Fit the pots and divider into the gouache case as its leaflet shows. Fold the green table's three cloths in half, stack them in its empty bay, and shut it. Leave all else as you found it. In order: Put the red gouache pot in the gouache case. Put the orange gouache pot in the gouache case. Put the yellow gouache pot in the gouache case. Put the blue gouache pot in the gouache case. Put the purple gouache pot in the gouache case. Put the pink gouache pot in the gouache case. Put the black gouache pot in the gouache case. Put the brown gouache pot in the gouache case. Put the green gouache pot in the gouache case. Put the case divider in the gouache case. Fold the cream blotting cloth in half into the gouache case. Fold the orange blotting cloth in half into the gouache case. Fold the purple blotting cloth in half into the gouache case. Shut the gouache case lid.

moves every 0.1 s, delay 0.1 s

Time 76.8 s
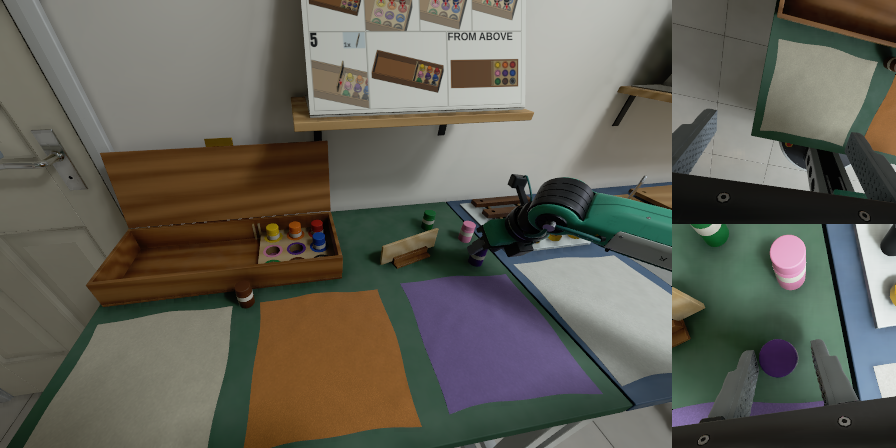C536 R585606369492586549599500516045e655556277 L393527314500600500598500522110e369488226 E488536

hold
hold
R499499499
hold
R499499499500500500460
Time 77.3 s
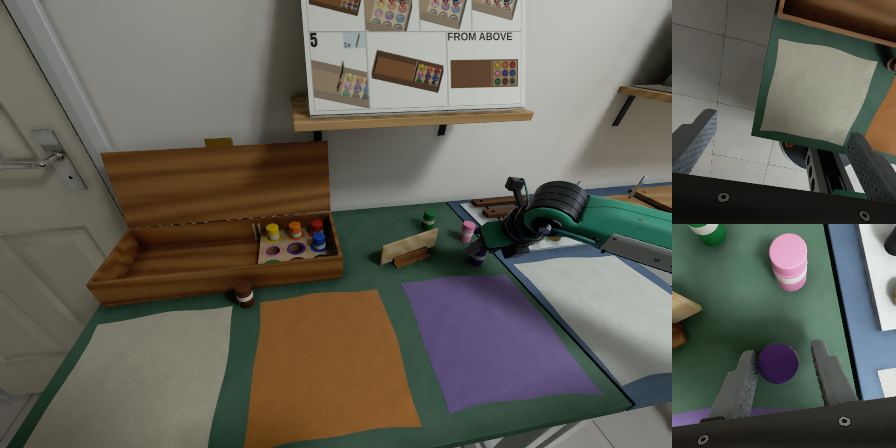C536 R584607370492586550599500516045e655556277 L393527314500600500598500522110e369488226 E488536

R500499499500500500460
R500499499500500500460
R500499499500500500490
R500499499500500500490
R500499499500500500490
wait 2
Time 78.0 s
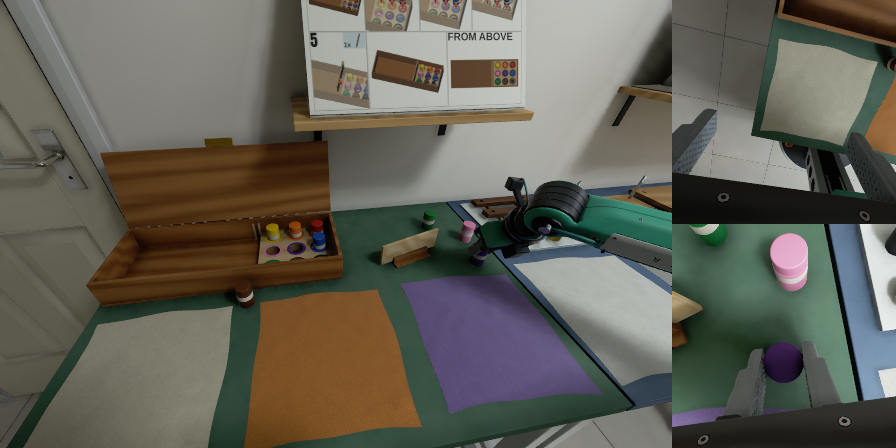C536 R584607370492586550599500516030e655556277 L393527314500600500598500522110e369488226 E488536

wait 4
R499499499
R498499499
hold
hold
hold
R499490498
